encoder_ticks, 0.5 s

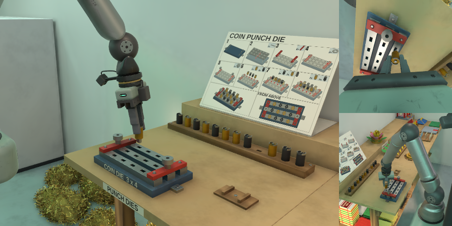R joints 7 23 -17 127 1 23 37, 426 -181 94, 9 -15 -98, 87 49 0, 22. Torso joints 474. Base. Camera -117 -861 405, 67 69 -29, 72 -69 1
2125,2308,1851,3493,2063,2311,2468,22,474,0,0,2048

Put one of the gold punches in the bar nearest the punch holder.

2131,2322,1857,3495,2068,2297,2465,0,474,0,0,2048
